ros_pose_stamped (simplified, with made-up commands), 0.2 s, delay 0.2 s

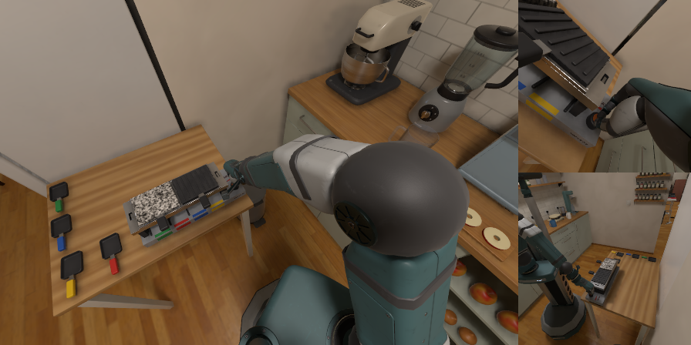R 271 491 68, 0 2 -100, 44 90 1, 0, tips 15 39 124, 17 53 124, 6 44 72. Base. Head 33 56. Camera -1 210 698, 47 30 -83, 54 -84 0
pose: {position: {x: 0.2714, y: 0.4912, z: 0.0676}, orientation: {x: -0.224, y: -0.975, z: -0.007, w: 0.004}}
gripper: {position: 0.0000}
thumb: {thumb_x: 0.0152, thumb_y: 0.0392, thumb_z: 0.1238}
index: {index_x: 0.0167, index_y: 0.0527, index_z: 0.1237}
middle: {middle_x: 0.0060, middle_y: 0.0438, middle_z: 0.0719}
base: {forward: 0.0000, left: 0.0000, turn_left: 0.000}
head: {pan: 0.575, tilt: 0.979}

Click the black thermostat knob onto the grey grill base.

pose: {position: {x: 0.2727, y: 0.4920, z: 0.0717}, orientation: {x: -0.222, y: -0.975, z: 0.000, w: 0.005}}
gripper: {position: 0.0067}
thumb: {thumb_x: 0.0153, thumb_y: 0.0276, thumb_z: 0.1245}
index: {index_x: 0.0156, index_y: 0.0659, index_z: 0.1252}
middle: {middle_x: 0.0060, middle_y: 0.0439, middle_z: 0.0721}
